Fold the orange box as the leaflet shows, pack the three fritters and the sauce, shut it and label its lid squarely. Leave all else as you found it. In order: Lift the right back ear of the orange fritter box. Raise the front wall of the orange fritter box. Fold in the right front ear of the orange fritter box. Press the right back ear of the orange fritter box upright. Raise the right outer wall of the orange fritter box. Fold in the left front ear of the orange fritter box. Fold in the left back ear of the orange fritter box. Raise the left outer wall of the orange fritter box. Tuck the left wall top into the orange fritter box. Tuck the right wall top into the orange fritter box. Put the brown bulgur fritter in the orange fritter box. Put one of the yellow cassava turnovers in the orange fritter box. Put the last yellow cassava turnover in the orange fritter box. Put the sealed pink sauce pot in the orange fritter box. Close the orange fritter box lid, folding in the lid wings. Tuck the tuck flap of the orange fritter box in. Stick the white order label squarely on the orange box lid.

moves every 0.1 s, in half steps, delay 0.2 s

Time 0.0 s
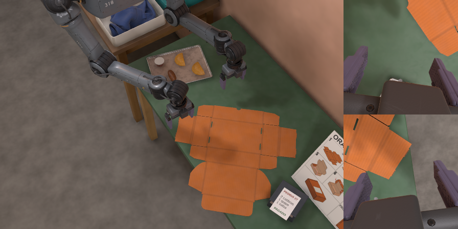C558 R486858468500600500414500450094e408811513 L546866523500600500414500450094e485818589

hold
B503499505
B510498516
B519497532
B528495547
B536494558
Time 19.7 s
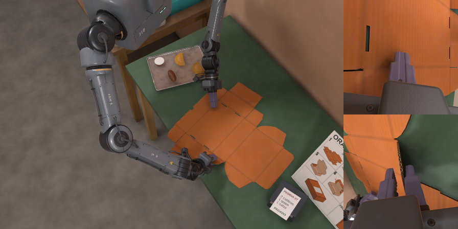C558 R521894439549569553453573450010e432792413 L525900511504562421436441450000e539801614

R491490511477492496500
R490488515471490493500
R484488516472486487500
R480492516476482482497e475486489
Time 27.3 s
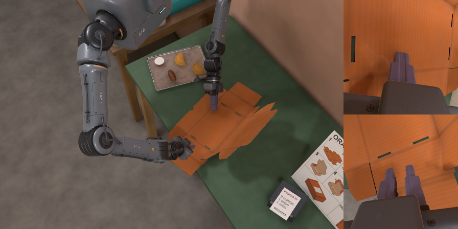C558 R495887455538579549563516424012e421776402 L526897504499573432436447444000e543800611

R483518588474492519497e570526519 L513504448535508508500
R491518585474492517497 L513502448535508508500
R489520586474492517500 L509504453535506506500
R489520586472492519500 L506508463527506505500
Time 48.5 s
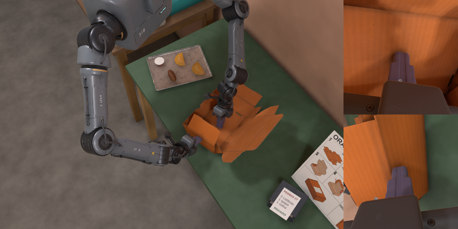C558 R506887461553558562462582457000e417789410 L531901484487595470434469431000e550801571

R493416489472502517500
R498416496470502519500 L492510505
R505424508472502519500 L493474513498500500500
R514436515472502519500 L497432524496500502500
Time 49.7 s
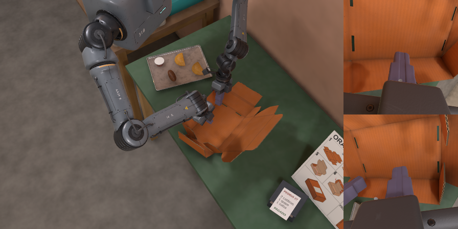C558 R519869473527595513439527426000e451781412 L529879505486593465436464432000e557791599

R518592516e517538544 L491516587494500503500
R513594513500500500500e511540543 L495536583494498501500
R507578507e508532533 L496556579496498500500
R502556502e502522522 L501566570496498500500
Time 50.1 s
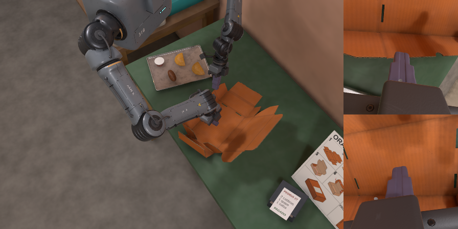C558 R526890480523597507437520425000e462792426 L527880528485591460437461433000e552781623

R502534498 L501558552496500500500
R500520498 L502540538496500500500
R498514500 L500522520
R498516500
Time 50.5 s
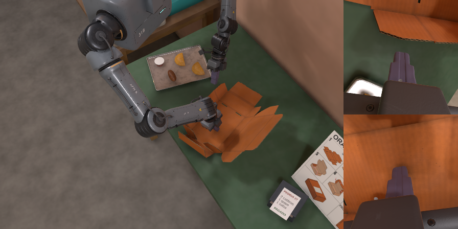C558 R527901480524597507437520425000e463795430 L527892542485589458437459434000e548781629

R498516500
hold
hold
hold
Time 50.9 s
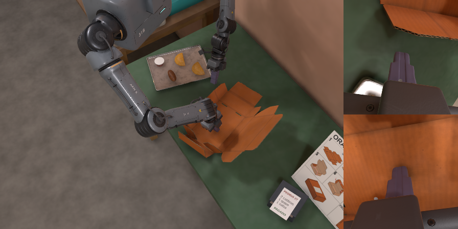C558 R527901480523597507437521425000e463795430 L527894543485589457438458434000e547781629

L524504483
L549508467
L558508458e520510464
L550506461
L539496454
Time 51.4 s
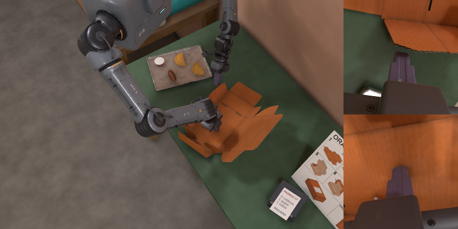C558 R527901480523597507437521425000e463795430 L532895539486589457438458434000e549783626

L529498447
L519496428
L500496428
L485496435
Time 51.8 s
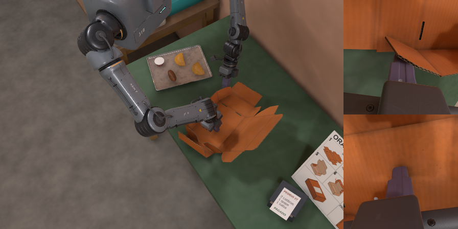C558 R527901480523597507437521425000e463795430 L542894527485589457437458434000e553786616

L478498440500500500500
L459504456
L447512473e492520477
L451516491
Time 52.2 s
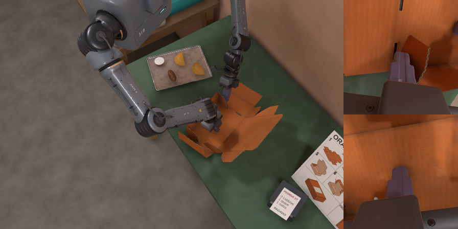C558 R527901480523597507437521425000e463795430 L538893513485589457437458434000e553792607

L466512500
L480508504
hold
hold
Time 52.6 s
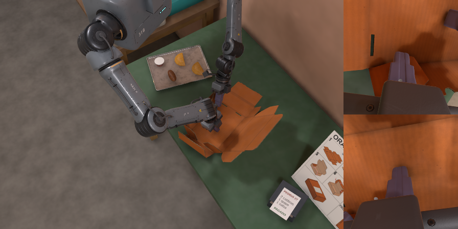C558 R527901480523597507437521425000e463795430 L529896511485589457438458434000e551795605

L505498506
L532490513498500502500
L563484522496500504500
L576484534496500504500
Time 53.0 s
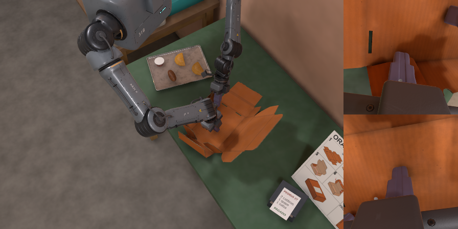C558 R527901480523597507437521425000e463795430 L529896511485589457438457434000e552794606

L575486540494500505500
L578490536494502505500
L583492525494502505500
L588496511494500505500e519484488
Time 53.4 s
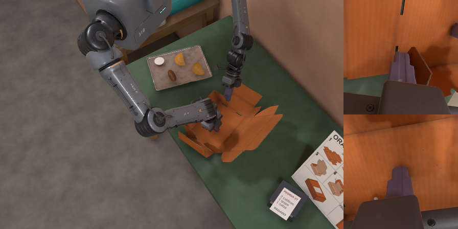C558 R527901480523597507437521425000e463795430 L544893517482587454439454436000e554788611

L588502497
L589506483496500502500
L585508471494500505500
L580508461494502505500
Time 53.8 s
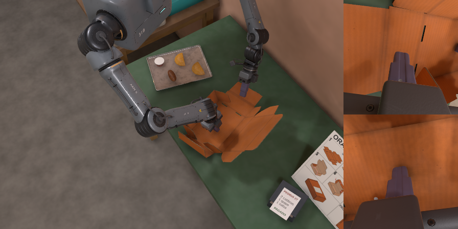C558 R527901480523597507437521425000e463795430 L563892520479585451440449438000e557785609

L575506450496502502500
L572506442496500502500
L562504439496500504500
L518506444
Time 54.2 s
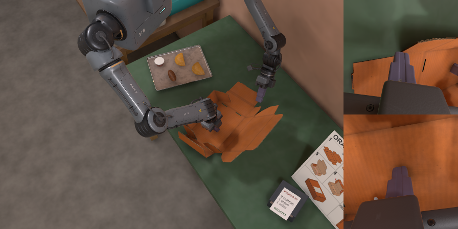C558 R527901480523597507437521425000e463795430 L581893511476582448441445441000e560788592

L471510455
L445512492504498498500e496506541
L440504522505498493500e500500576
L436498539507498493500e497498585
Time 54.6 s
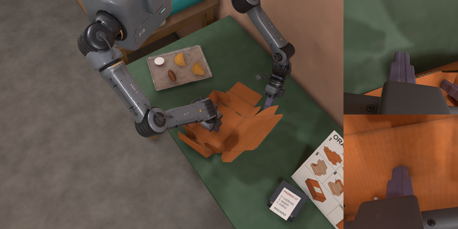C558 R527901480523597507437521425000e463795430 L585895498474580446442442442000e560790575

L427494536508500495500
L418492521506500497500
L415488497506500495500
L419490478506500495500
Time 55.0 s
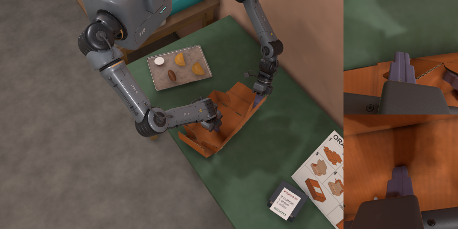C558 R527901480523597507437520425000e463795430 L573893505478584450440448439000e560789592

L433496471506498495500
L447510459506498495500
L462520448506500495500
L485524453506500495500e496516442
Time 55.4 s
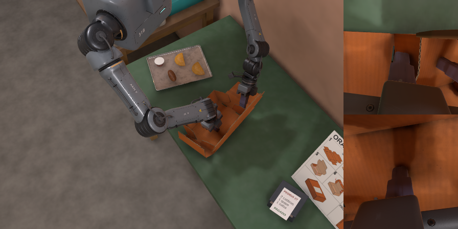C558 R527901480523597507437521425000e463795430 L555891500482587454439454436000e557792594

L502522466
L504514483502500498500
hold
hold
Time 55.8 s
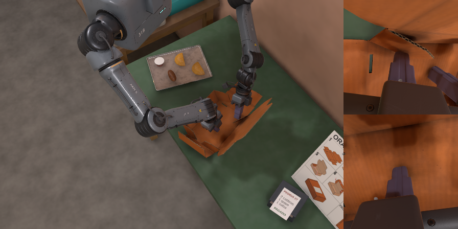C558 R527901480523597507437521425000e463795430 L552896491485589457438457434000e556794585

L503498510502500500500
L510486537510500497500
L519476566517500494500
L528478579521500494500
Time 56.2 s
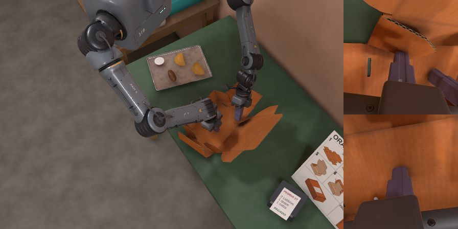C558 R527901480523597507437521425000e463795430 L552896491485589458438458434000e556795584

L535488581521500494500
L533496585521500494500e515472531
L530502593521500492500e511474531
L532508593521500492500e507478529
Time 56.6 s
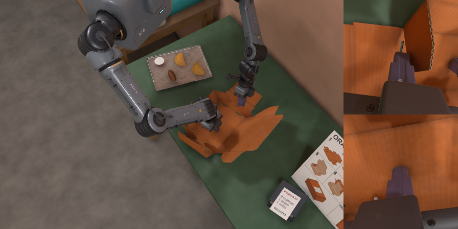C558 R527901480523597507437521425000e463795430 L559892509490596473436473428000e560787594

L537510589521500494500
L547512588521500494500
L549512583519500494500
L543512568517500494500
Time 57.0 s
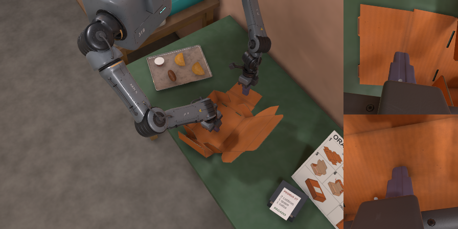C558 R527901480523597507437521425000e463795430 L566893527495599487435487425000e561784599

L529508545514500497500
L514504523
L505502508502500498500
hold
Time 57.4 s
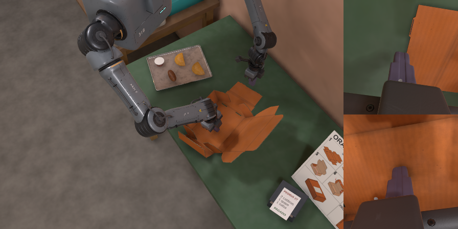C558 R527901480523597507437521425000e463795430 L575895541499600499434499424000e562782601

L500500502
hold
hold
hold
L500500504
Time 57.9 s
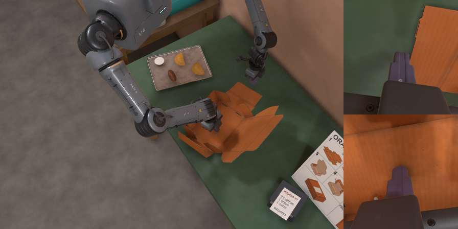C558 R527901480523597507437521425000e463795430 L575895542500600500434500424000e562782601

hold
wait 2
L496516498
L494532497
L494532497
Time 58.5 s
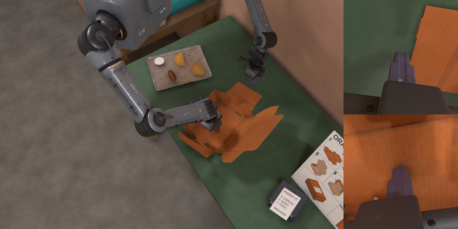C558 R527901480523597507437521425000e463795430 L575896542500600500435500424000e561783600

L496522498
L498514498
L496510496
L491506493
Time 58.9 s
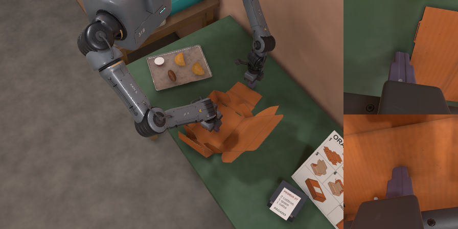C558 R527901480523597507437521425000e463795430 L574901541500600500435500424000e560786598

L489502491
L491500493
L491498493498502502500e506494497
L491492493491502509500
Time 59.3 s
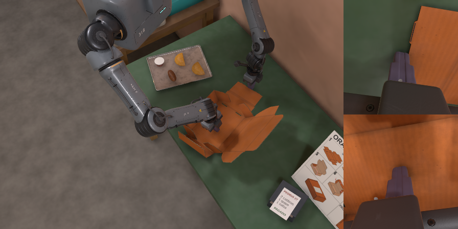C558 R527901480523597507437521425000e463795430 L573903540501600501435501424000e560787597

L491486491484500516500
L489482489478500518500
L487480487476500521500
L484478486472500525500
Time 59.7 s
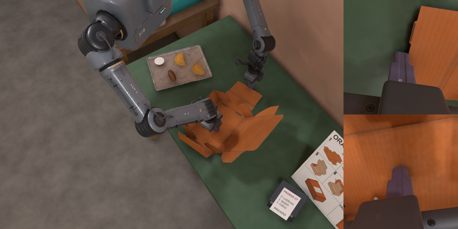C558 R527901480523597507437520425000e463795430 L573901540496600495435493425000e561785599

L482478482471500527500
L480478480470502525500
L480476478472502523500
L475478474474500523500
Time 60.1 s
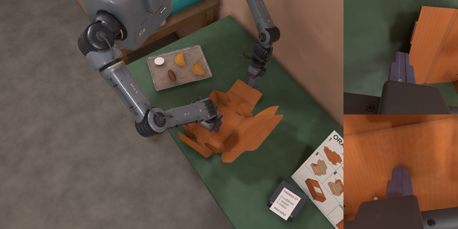C558 R527901480523597507437520425000e463795430 L572896539478594475439466429000e560782607

L473480473474500523500
L471486469482500516500
L473490471491500507500
L475492470
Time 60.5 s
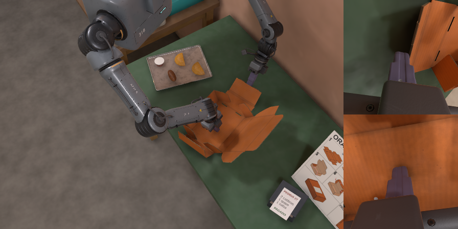C558 R527901480523597507437520425000e463795430 L568891534464584459445445437000e559783608

L475500472502500500500
L477516476509500493500
L477532476517502486500e503510472
L482538484522502482500
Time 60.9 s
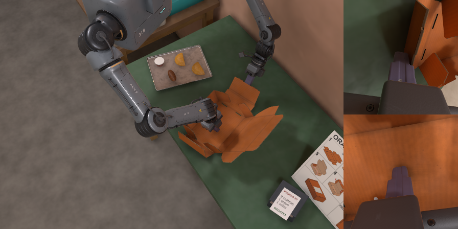C558 R527901480523597507437520425000e463795430 L565890530463583458446444437000e559784608

L496536498528500477500
L498532502528500475500
L496526500526500477500
L498512502517500486500
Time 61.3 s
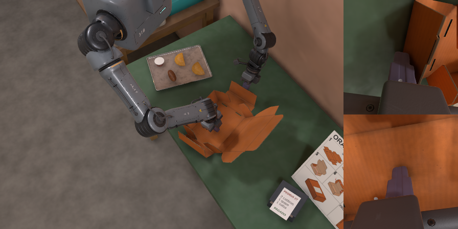C558 R527901480523597507437521425000e463795430 L562897527478594475438467429000e559787600

L500504500
hold
hold
hold
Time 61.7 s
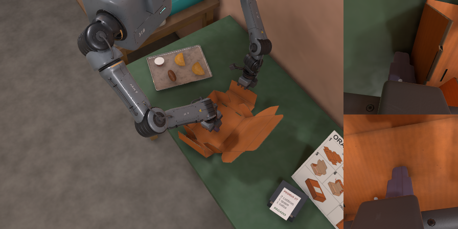C558 R527901480523597507437521425000e463795430 L562900527486598484436479426000e559788597

L498502500502500498500
L498508500513500489500
L496514498522500482500
L496512496520500482500
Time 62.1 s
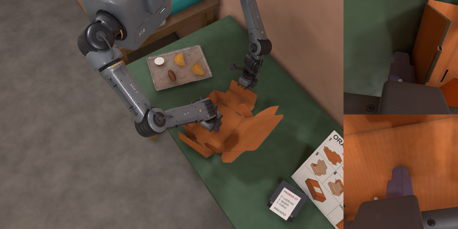C558 R527901480523597507437521425000e463795430 L562900527488598486435481426000e559788595

L495508494515500486500
L491496491502500498500
L489486489489500509500
L493482493482500518500
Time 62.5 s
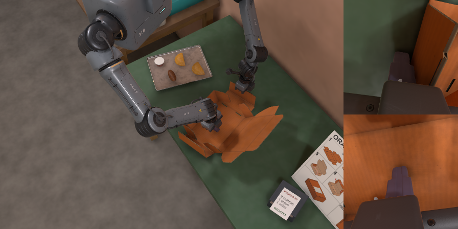C558 R527901480523597507437521425000e463795430 L562902527498600498434498425000e559790590

L491480493476500521500
L491476491474500523500e502482540
L489474489472500525500e502484534
L486474485472500523500
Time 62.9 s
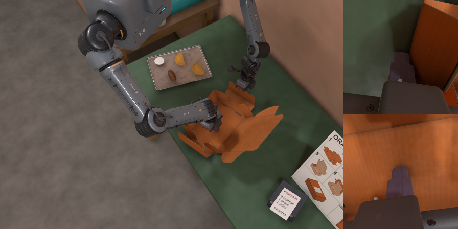C558 R527901480523597507437520425000e463795430 L560898525488598486436482426000e559788596

L486474485474500521500
L484474482476500521500
L482476482476500521500
L480480480474500523500
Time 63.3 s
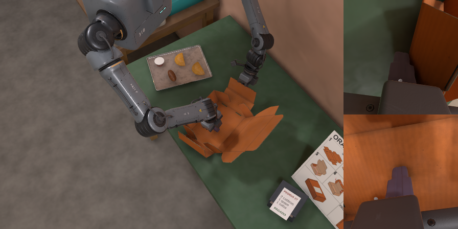C558 R527901480523597507437520425000e463795430 L558893523471590467441456432000e559786603

L480484478472500523500
L477488476474500523500
L477494474476500523500
L477498474478500520500
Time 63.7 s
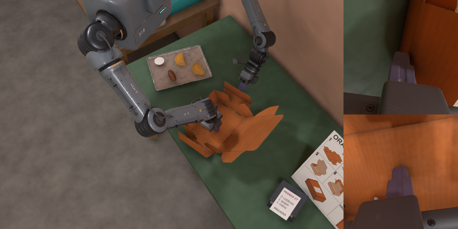C558 R527901480523597507437521425000e463795430 L554888518457576451450435443000e557787604

L477502476480500516500
L485502488489500509500
L494502497
hold
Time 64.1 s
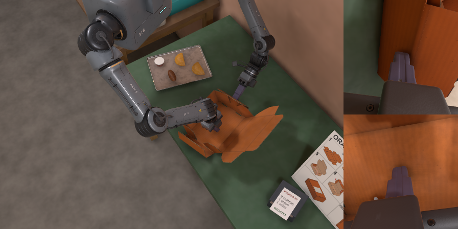C558 R527901480523597507437521425000e463795430 L549887512446558439462418457000e555792600

L505502506500500500540
L532506533502498496540
R498508500 L561508562503494492540
R498476500 L578500574506490483540
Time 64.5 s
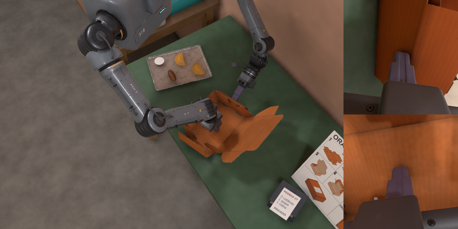C558 R527901480523597507437521425000e463795430 L549887512446557438462418457000e555792600

R496440498498496500540e497474470 L578494570510488479540e508462555
R491424493496478498540e504458461 L564494554508488481528e505466546
R489428489492458499540 L548494537505492485500
R481438490490444499540 L522498520503496494500
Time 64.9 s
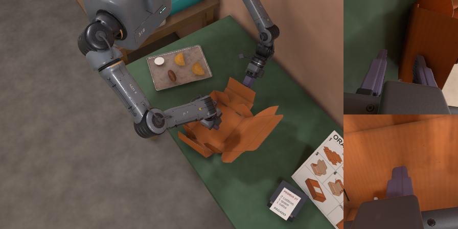C558 R526893480523597507440520422000e462790425 L566887529459567438456426449055e556785611

R477446490488438499540
R476450486488438499540e511448473
R478452486488438499540e511446475
R476464480488438499535e501454476
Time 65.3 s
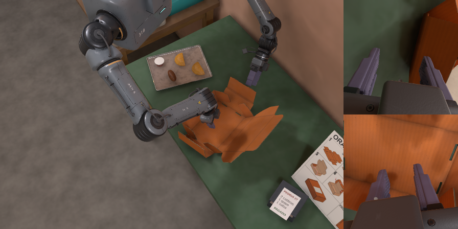C558 R522881478522597509473514405045e463782419 L571887532464570438454429447062e556783613

R471478473488438499500e496458476
R468494463488438501500
R467504455488438499500 L500502500
R467510453488438499500
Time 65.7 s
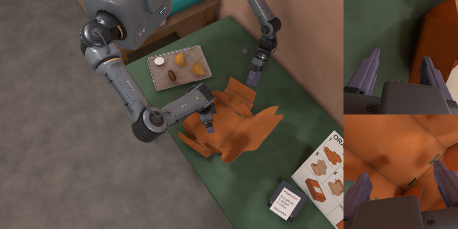C558 R517873474518598509520505402094e464771413 L571887532464570438454429447062e556783613

R467510453488440499500
R474508463490450499500
R481506472492464499500e493482491
R491504487496482500500
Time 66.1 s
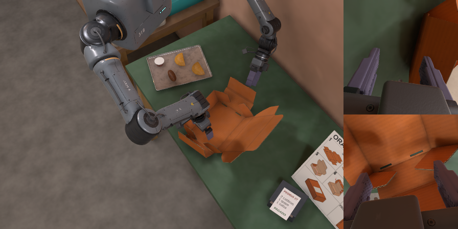C558 R508874463514599507566496425094e459765408 L571887532464570438454429447062e556784613

hold
hold
hold
hold
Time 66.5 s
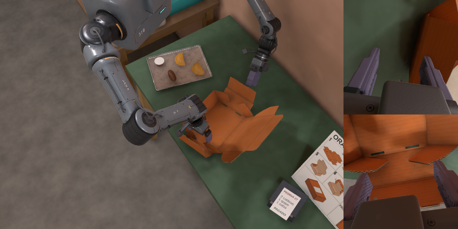C558 R507875460514599506575494434094e459763407 L571887532464570438454429447062e556783613

hold
R502500500 L500500498
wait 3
R500524500
R502542498
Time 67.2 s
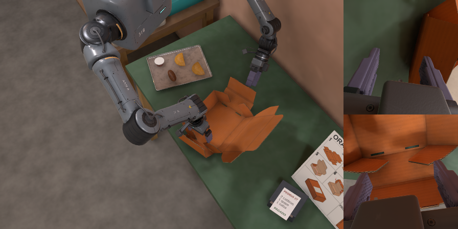C558 R507875460513599506575494434094e459764407 L571887532464570438454429447062e556784613

R500536500
R500520500500500498492
R500512504
R499516508500500498492
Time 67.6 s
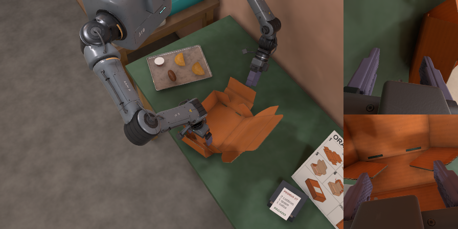C558 R507881460514599506575494434094e459767409 L571887532464570438454429447062e556784613

R497520510498500498492
R495524511500500500492
R495528513502500502492
R493534513503500506492
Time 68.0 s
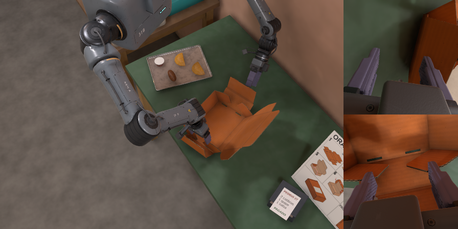C558 R508882461517598505575491434074e459769409 L571887531464570438454429447062e556784613

R493538513507498511492
R493542513511498513492
R495540507507500511492
R494536499503500508492
